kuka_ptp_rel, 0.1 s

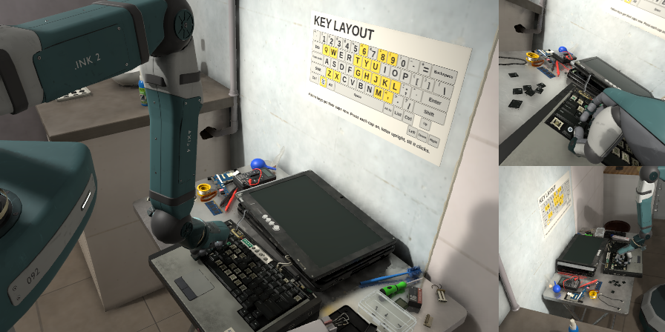R joints -61 77 113 -51 25, 256 404 27, -16 22 -96, 75 66 2, 6, tips 18 31 106, 18 60 108, 7 43 69. Torso joints 753. Base. Camera 387 -313 695, -4 86 -51, 100 5 0

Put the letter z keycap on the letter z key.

GRIP(14.8)
SET_thumb({thumb_x -1.0, thumb_y -1.2, thumb_z -0.1})
SET_index({index_x -1.0, index_y 3.1, index_z 0.9})
SET_middle({middle_x 0.0, middle_y 0.0, middle_z 1.1})
